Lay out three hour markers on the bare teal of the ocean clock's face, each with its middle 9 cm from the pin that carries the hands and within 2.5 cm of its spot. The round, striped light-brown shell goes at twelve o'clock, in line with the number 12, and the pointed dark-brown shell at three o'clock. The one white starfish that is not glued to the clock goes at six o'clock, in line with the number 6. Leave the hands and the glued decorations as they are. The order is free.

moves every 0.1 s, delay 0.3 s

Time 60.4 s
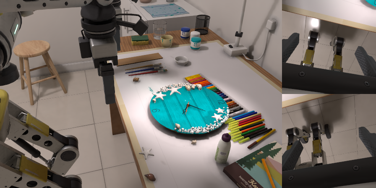C535 R478583375500600500526500403110e430519321 L474592458499600500526500404110e439554518

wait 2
R501500497500501500500
R503500493501503499500
R505501488502505498500
R506502483503507498500
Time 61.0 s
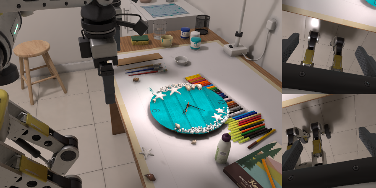C535 R478583375500600500526500403110e430519321 L474592458499600500526500404110e439554518

R507503480503509499500e490512486
R508505477503510499500e489513486
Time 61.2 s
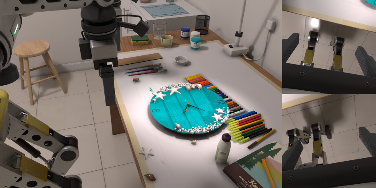C535 R478583373501600501523501403110e430520320 L474593458499600500526500404110e439554518

R508508475504511499500e489519482
R507512473505511499500e489524480
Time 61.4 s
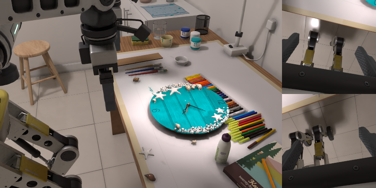C535 R480584369502600503518503402110e428522317 L474593458500600500526500404110e439554518

R506517474506511499500e489528480
R506521477506511500500e493532482
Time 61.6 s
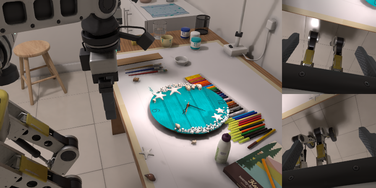C535 R482585364503600506510505401110e426525314 L474593458499600500526500404110e439554518

R506525481506510502500e498535484
R506529486506509503500e501537486
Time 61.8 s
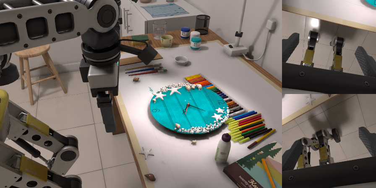C535 R483588358505599510501510400110e424530310 L474592458500600500526500404110e439554518

R505532492505507503500e505539489
R505535499505505503500e508540492
